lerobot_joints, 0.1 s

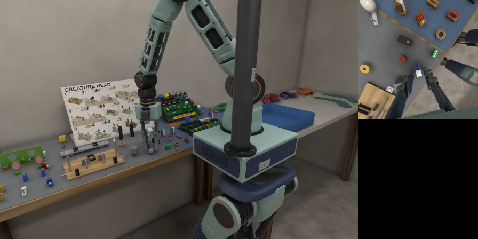R joints -58 28 -27 128 25 30 56, 336 207 41, -1 0 -100, -70 -71 1, 31. Torso joints 394. Base. Camera -444 580 448, 79 -53 -33, -56 -82 -3
{"j1.pos": -58.0, "j2.pos": 27.6, "j3.pos": -27.1, "j4.pos": 128.3, "j5.pos": 25.5, "j6.pos": 29.6, "j7.pos": 55.8, "grip.pos": 22, "t1.pos": 394.2, "forward.pos": 0.0, "left.pos": 0.0, "turn_left.pos": 0.0}

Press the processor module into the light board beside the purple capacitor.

{"j1.pos": -56.8, "j2.pos": 28.9, "j3.pos": -25.8, "j4.pos": 128.4, "j5.pos": 26.8, "j6.pos": 28.0, "j7.pos": 54.6, "grip.pos": 22, "t1.pos": 394.2, "forward.pos": -0.1, "left.pos": 0.0, "turn_left.pos": 0.0}
